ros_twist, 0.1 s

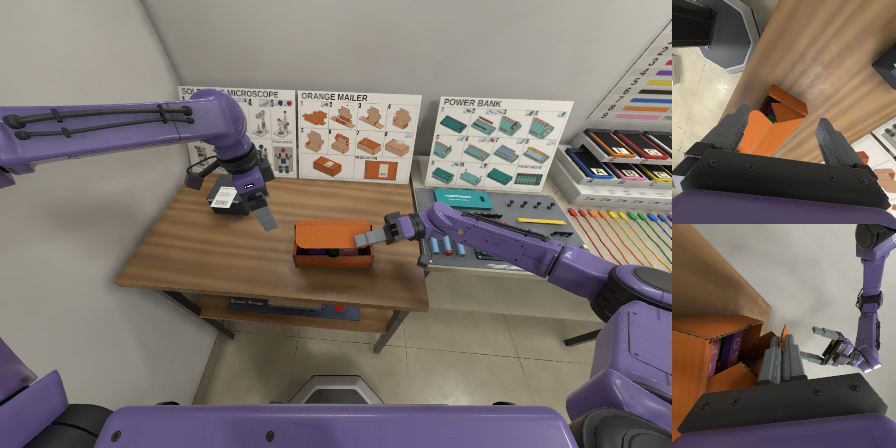R 453 -57 954, -22 97 -11, -45 0 89, 6. L 485 158 1039, -1 -13 -99, 94 35 -5, 94. Base. Head 0 52. Camera 126 0 1436, 62 0 -78, 0 -100 0

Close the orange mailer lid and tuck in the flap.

right_twist: {linear: {x: 0.003, y: 0.000, z: -0.020}, angular: {x: 0.01, y: -0.52, z: 0.01}}
right_gripper: {position: 0.000}
left_twist: {linear: {x: 0.016, y: -0.117, z: -0.013}, angular: {x: 0.17, y: 0.18, z: -0.50}}
left_gripper: {position: 0.094}
cmd_vel: {linear: {x: 0.000, y: 0.000}, angular: {z: 0.00}}
head: {pan: 0.00, tilt: 0.00}
